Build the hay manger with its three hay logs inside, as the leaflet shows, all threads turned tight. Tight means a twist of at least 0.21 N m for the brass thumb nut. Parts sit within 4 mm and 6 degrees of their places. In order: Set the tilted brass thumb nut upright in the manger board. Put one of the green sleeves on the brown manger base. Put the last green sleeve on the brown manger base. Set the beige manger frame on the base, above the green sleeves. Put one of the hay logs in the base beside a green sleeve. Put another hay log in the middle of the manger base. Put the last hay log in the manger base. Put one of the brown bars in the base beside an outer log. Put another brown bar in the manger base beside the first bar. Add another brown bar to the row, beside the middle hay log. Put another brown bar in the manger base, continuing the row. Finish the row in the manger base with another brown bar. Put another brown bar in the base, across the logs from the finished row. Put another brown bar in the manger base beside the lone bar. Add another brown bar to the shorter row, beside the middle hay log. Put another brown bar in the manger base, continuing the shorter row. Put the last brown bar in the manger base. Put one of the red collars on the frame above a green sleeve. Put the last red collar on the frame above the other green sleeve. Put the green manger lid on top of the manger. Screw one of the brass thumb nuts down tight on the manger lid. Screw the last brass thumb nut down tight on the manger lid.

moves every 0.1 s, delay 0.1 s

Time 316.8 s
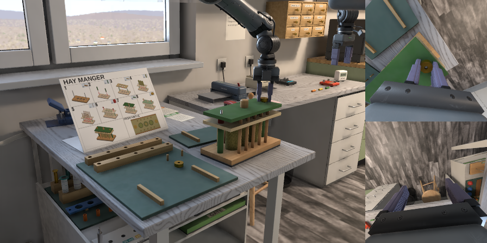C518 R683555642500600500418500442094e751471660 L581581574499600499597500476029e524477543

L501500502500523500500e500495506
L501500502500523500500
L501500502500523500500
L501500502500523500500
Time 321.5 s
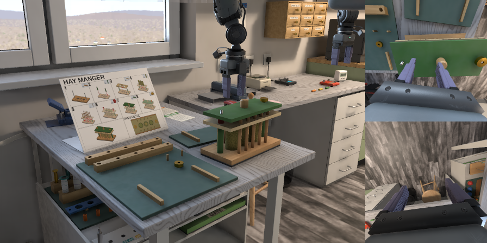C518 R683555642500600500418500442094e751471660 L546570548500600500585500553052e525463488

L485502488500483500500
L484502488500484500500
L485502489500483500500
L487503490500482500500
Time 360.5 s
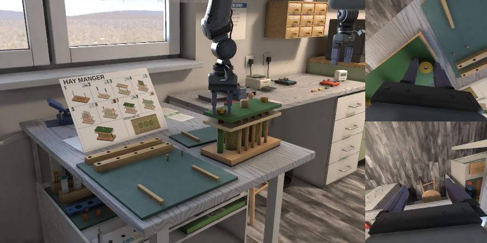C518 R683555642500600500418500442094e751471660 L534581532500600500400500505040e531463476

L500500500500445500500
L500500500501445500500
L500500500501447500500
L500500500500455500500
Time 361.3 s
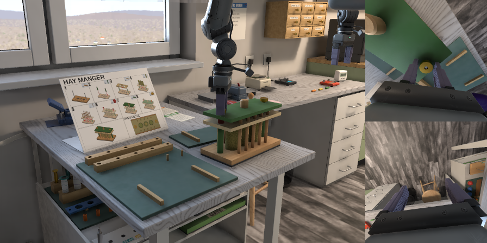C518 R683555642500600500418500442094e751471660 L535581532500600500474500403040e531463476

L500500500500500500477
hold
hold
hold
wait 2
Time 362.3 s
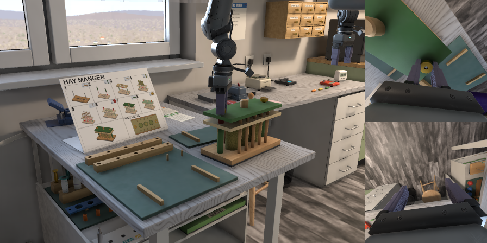C518 R683555642500600500418500442094e751471660 L535581532500600500466500406029e531463476

L500500500500548500500
L500500500500552500500
L500500500500552500500
L500500500500552500500
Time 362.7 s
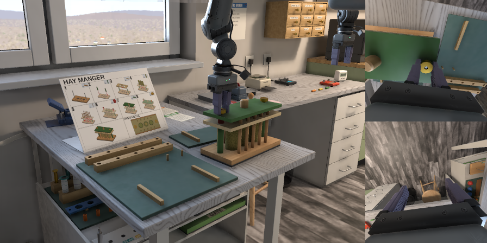C518 R683555642500600500418500442094e751471660 L535581532500600500414500448029e531463476

L500500500500552500500
L500500500500552500500
L500500500500552500500
L500500500500553500500
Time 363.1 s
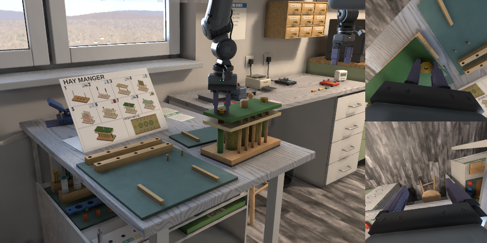C518 R683555642500600500418500442094e751471660 L535581532500600500403500525029e531463476

L500500500500552500500
L500500500500552500500
L500500500500552500500
L500500500500552500500
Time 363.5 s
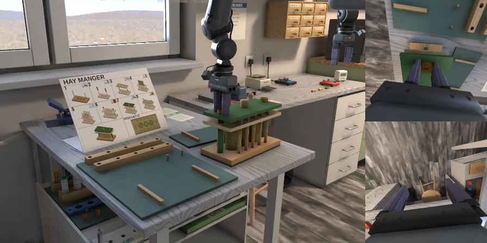C518 R683555642500600500418500442094e751471660 L535581532500600500450500587029e531463476

L500500500500552500500
L500500500500553500500
L500500500500553500500
L500500500500552500500
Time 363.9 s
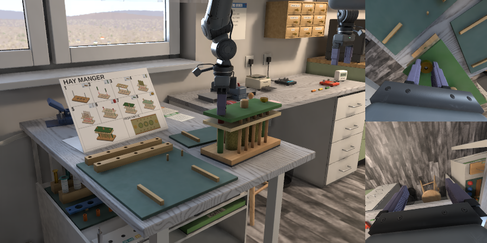C518 R683555642500600500418500442094e751471660 L535581532500600500527500596029e531463476

L500500500500552500500
L500500501500552500500
L500500501500551500500
L500500501500544500500
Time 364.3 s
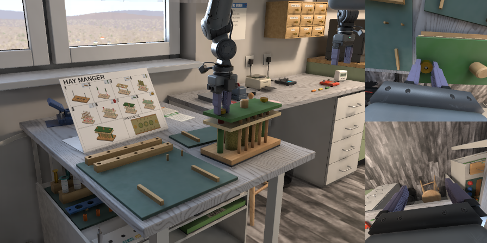C518 R683555642500600500418500442094e751471660 L535581532500600500588500548029e531463476

L500500501500535500500
L500500501500528500500
L500500501500524500500
L500500501500523500500
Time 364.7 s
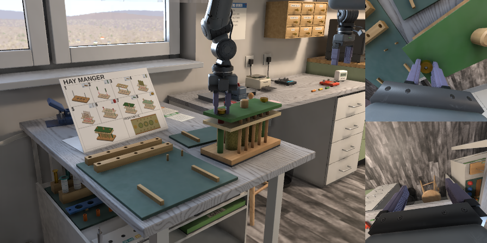C518 R683555642500600500418500442094e751471660 L535581532500600500600500494029e531463476

L500500501500523500500
L500500501500523500500
L500500501500524500500
L500500500500524500500
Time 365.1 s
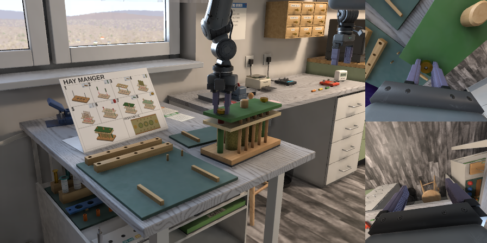C518 R683555642500600500418500442094e751471660 L535581532500600500592500461029e531464476

L500500500500522500500
L500500500500515500500
hold
hold
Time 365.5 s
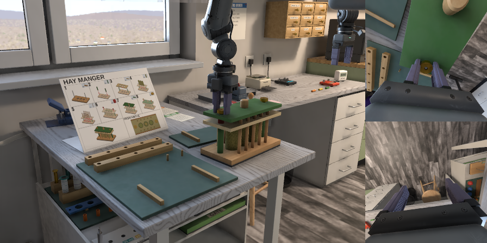C518 R683555642500600500418500442094e751471660 L535581532500600500577500436031e531464476

L499500500500501500511
hold
hold
hold
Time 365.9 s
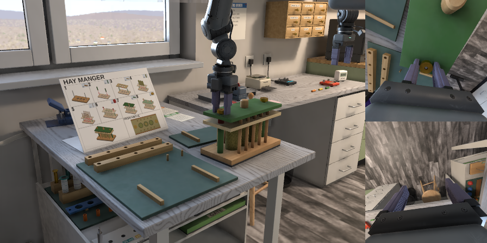C518 R683555642500600500418500442094e751471660 L534581532500600500576500435042e531464476

hold
hold
L501491500
L500481500
L498472502
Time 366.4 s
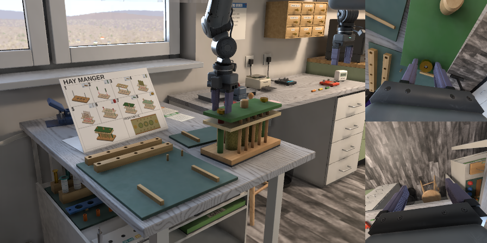C518 R683555642500600500418500442094e751471660 L535579532500600500576500435042e531462476

L496469506500500500540
L491472512500500500540
L486478519500500500540
L481484526500500500540
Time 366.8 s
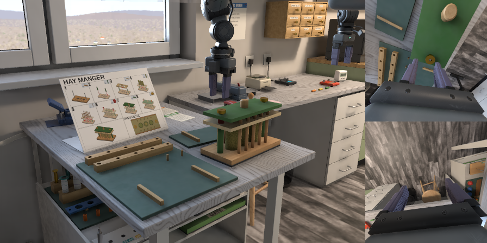C518 R683555642500600500418500442094e751471660 L532566536499600500576500435045e531455475

L477489531500500500540
L479491529499500500527e493534517
L483493524e494528517
L488495517500500500500
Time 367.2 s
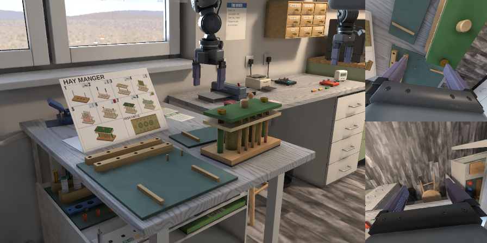C518 R683555642500600500418500442094e751471660 L523561549500600500576500435094e529467480

L494498509
L496498505
hold
hold
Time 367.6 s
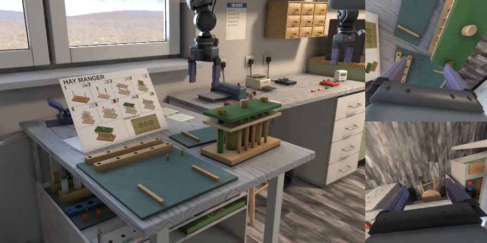C518 R683555642500600500418500442094e751471660 L520560553500600500576500435094e528472484

hold
hold
hold
hold
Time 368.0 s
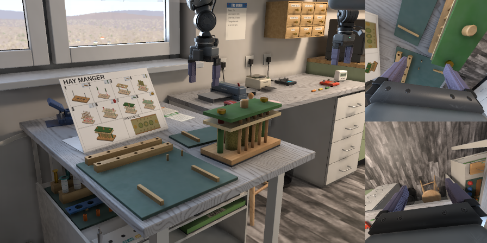C518 R683555642500600500418500442094e751471660 L520560553500600500576500435094e528473484

hold
hold
hold
hold
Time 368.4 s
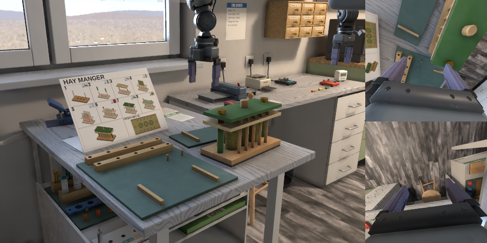C518 R683555642500600500418500442094e751471660 L520560553500600500576500435094e528472484

done
